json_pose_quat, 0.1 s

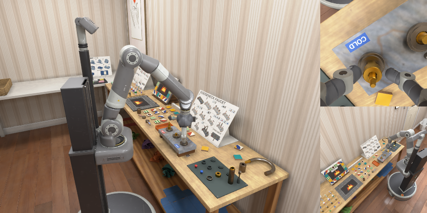R 491 58 106, 1 4 -100, 31 95 4, 37, tips 0 -32 176, 30 124 157, 0 29 178, -30 125 157. Base. Camera 159 -1099 822, 14 91 -39, 99 -16 -1
{"arm": {"position": [0.491, 0.058, 0.106], "rotation": [0.002, 0.159, 0.987, 0.021], "gripper": 0.037, "thumb": [0.000, -0.032, 0.176], "index": [0.030, 0.124, 0.157], "middle": [0.000, 0.029, 0.178], "ring": [-0.030, 0.125, 0.157]}, "base": [0.000, 0.000, 0.000]}

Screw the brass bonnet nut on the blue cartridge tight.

{"arm": {"rotation": [-0.002, -0.046, 0.999, 0.021], "index": [0.030, 0.124, 0.158]}}
